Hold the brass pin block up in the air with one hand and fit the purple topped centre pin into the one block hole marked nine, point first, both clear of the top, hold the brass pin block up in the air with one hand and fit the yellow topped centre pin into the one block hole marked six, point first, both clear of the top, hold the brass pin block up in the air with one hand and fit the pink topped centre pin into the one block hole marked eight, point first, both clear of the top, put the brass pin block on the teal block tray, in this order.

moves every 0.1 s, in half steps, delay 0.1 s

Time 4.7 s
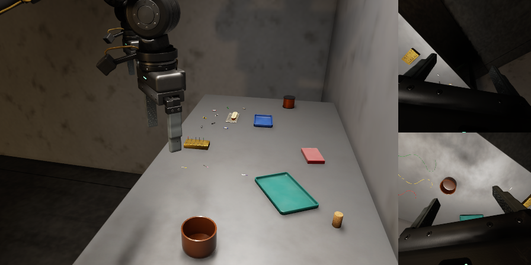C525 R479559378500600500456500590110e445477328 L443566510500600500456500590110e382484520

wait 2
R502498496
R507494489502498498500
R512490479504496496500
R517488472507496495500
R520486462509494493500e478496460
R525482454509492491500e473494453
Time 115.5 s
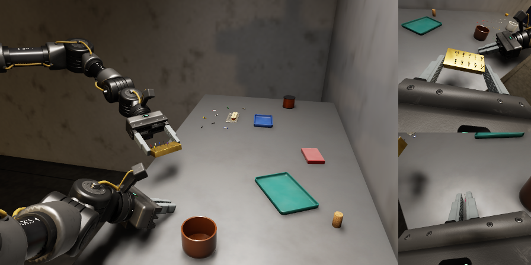C525 R479612393564550558568500426008e437548292 L472594432553533422417500444080e390548525

R500500500
hold
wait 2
R500494500
R498486500
R496478502495502506500
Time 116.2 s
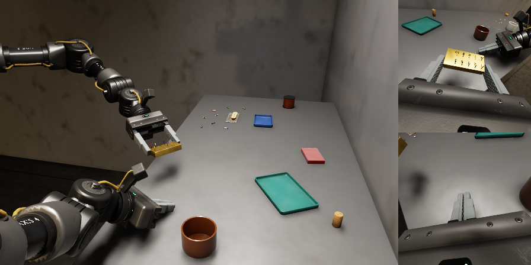C525 R479611392564550558567500426001e437548292 L472594432553533422417500444080e390548525

R492476503489502513500
R485482505479504524500
R482492500471506531500
R476500496464510543500
R471504489459516550500e569398617
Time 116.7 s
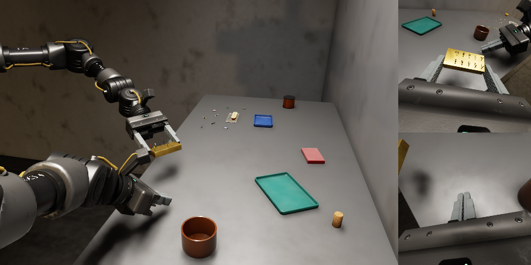C525 R475608393553571547565501424001e444533301 L472594432553533422417500444080e390548525

R465502488460522556500e557408616
R456498494468528561500
R454492499478534562500
R451488507488542561500
R450484513494548560500
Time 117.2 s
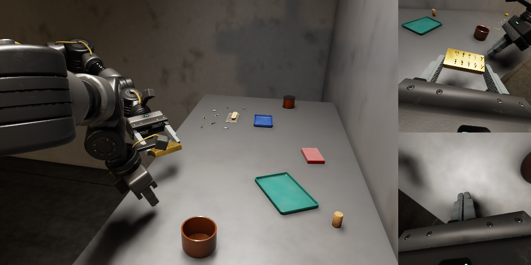C525 R466607392519596520543510410001e453517322 L472594432553533422417500444080e390548525

R452482517496552556500
R456478520495556552500
R460478520491558549500
R464476520489560545500
R468474521488562543500e505492527
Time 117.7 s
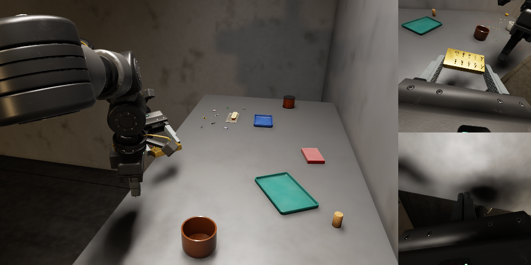C525 R457603396488598514498514401001e455515329 L472594432553533422417500444080e390548525

R473472525486562537500
R479472528487564531500
R488474535490568523500
R500476542495572514500
R513476548502572504500
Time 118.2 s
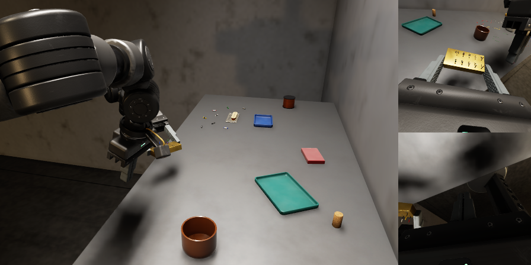C525 R452596404472594518440497420001e456515332 L472594432553533422417500444080e390548525

R521476552504572496500
R529478553507574493500e499498494
R531478551507574491500
R536478546507574489500
R536478542507574489500
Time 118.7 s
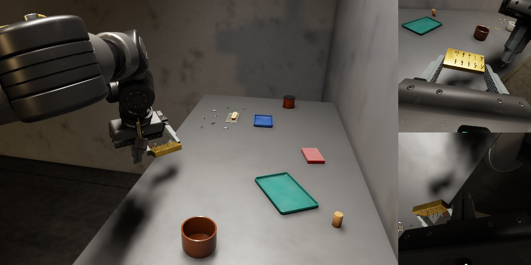C525 R458591415490594533407503463001e456515332 L472594432553533422417500444080e390548525

R538478538509576489500
R539478534509576489500e501478532
R537478528507574489500
R536478524507572489500
R530484519507562489500e499468554
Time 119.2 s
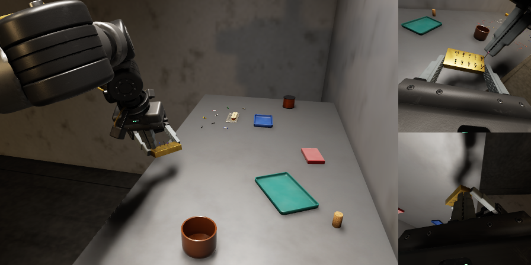C525 R468586423521591535404513524001e456510340 L472594432553533422417500444080e390548525

R523492514505550490500e497470552
R513498509503532494500e496476540
R505502507502518498500e500492524
hold
R500502500500502500500
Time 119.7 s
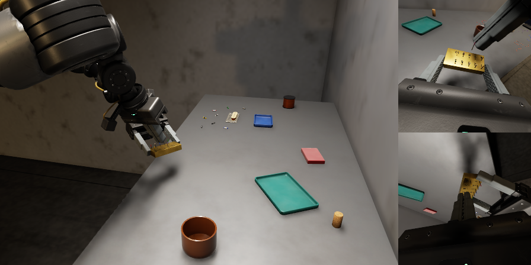C525 R472585426536589530417516553001e456506348 L472594432553533422417500444080e390548525

hold
R498500500
hold
hold
R498500500498492502500
R500500500498482502500
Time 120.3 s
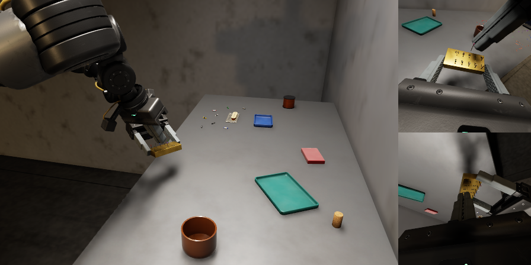C525 R472585426535589530416516552001e456506348 L472594432553533422417500444080e390548525

R500498502495466506500
R500498500495452508500
R502498502495442510500
R500500502495440510500
R500500504493440509500
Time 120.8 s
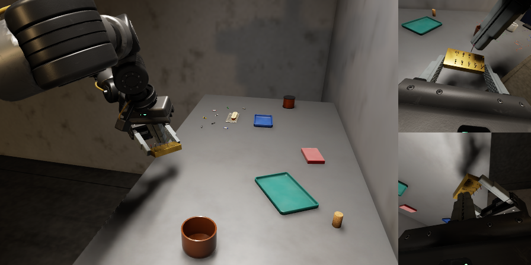C525 R472585427514592536401511511001e456510342 L472594432553533422417500444080e390548525

R499500506493440509500e501500506
R500500504493444509500
R500502504495450508500
R500508502498466504500
R500512500498482502500
